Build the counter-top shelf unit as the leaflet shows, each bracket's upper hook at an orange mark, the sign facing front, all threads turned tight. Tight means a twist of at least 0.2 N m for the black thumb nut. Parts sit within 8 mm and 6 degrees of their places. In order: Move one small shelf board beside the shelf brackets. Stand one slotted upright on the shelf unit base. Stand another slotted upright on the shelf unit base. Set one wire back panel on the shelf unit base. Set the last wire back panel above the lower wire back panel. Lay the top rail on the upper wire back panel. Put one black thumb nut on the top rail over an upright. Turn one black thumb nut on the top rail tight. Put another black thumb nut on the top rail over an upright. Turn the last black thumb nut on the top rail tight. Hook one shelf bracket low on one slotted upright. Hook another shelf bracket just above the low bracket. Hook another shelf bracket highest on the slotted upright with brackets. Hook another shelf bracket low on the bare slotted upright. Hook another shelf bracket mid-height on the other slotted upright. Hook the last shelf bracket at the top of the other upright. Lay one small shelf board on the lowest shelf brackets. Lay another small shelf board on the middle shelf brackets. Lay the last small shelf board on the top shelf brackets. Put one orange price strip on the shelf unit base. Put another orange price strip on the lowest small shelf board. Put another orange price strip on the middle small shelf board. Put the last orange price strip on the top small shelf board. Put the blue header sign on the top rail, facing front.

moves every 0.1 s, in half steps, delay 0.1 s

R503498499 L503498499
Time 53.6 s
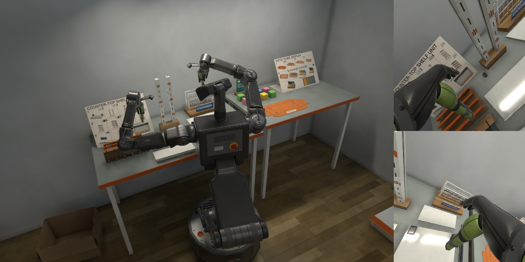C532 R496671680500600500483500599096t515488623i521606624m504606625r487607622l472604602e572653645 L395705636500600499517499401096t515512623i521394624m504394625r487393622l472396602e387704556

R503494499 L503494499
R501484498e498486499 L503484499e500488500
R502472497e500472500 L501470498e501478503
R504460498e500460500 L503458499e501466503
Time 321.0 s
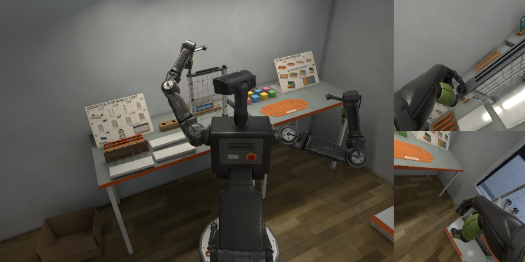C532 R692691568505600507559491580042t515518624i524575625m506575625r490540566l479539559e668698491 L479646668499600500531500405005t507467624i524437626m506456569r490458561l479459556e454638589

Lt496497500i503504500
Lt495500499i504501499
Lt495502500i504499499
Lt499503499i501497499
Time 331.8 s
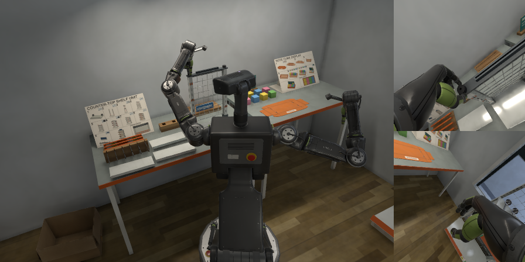C532 R692691568505600507559491580042t515518624i524575625m506575625r490540566l479539559e668698492 L479646668499600500531500405010t517470624i516435625m506456569r490458561l479459556e453639589

Lt497487497i502514497
Lt497487497
Lt496486496i503514495
Lt496485496i504514495
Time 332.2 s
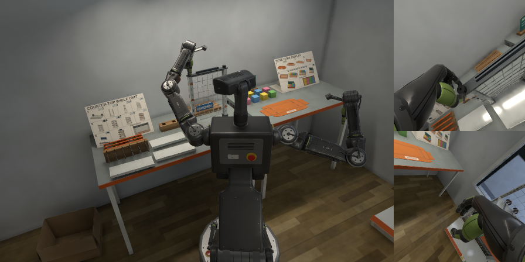C532 R692691568505600507559491580042t515518624i524575625m506575625r490540566l479539559e668698491 L479646668499600500531500405009t514470624i517436626m506456569r490458561l479459556e453639589

Lt496484496i505515495
Lt497483497i504515496
Lt498482497i503516496
Li501516496
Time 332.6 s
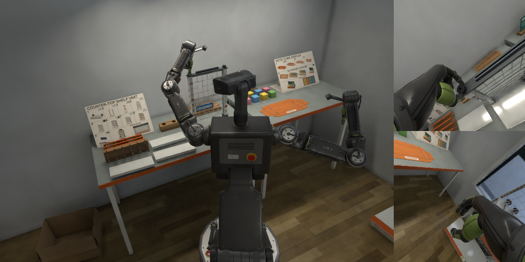C532 R692691568505600507559491580042t515518624i524575625m506575625r490540566l479539559e668698492 L479646668499600500532500405006t507467625i524437626m506456569r490458561l479459556e453639589

Lt502483497i499516495
Lt496499499i503502499
Lt495502500i504499500
Lt497504500i503497500
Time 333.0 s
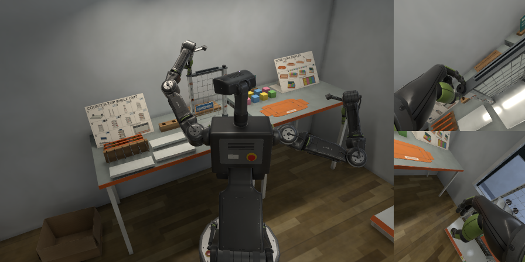C532 R692691568505600507559491580042t515518624i524575625m506575625r490540566l479539559e668698492 L479646668499600500532500405003t500466624i530439626m506456569r490458561l479459556e453639589

Lt502506500i497495500
L498500499t510508500i490493500
Lt516507500i485494500
Lt514503500i488497500
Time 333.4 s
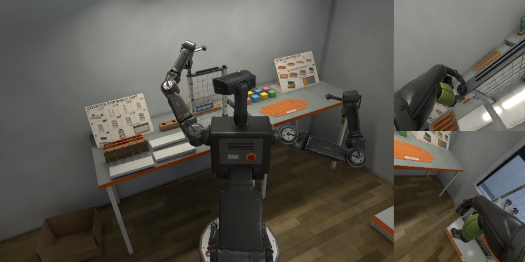C532 R692691568505600507559491580042t515518624i524575625m506575625r490540566l479539559e668698492 L479646668499600500532500405013t509472624i522432626m506456569r490458561l479459556e453639589

Lt508497499i493504499
Lt503489498i499511498
Lt501485497i502516497
Lt498486497i503515497
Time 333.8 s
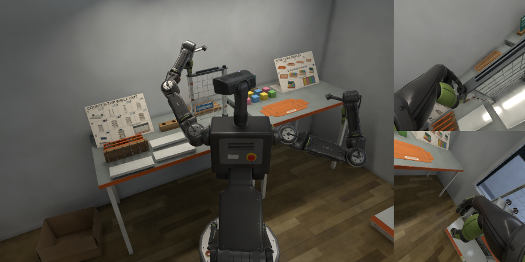C532 R692691568505600507559491580042t515518624i524575625m506575625r490540566l479539559e668698492 L479646668499600500532500405010t517470624i515435626m506456569r490458561l479459556e453639589

Lt497486497i502514496
Li503514495
Lt497485496i503515495
Lt498484496i505515496
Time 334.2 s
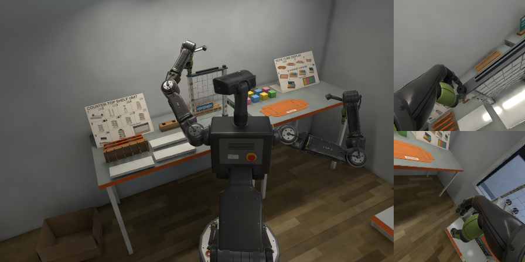C532 R692691568505600507559491580042t515518624i524575625m506575625r490540566l479539559e668698491 L479646668499600500532500405009t512470624i517436625m506456569r490458561l479459556e453639589

Lt498483496i504515496
Lt499483497i503516496
Lt500483497i501516495
Lt502483497
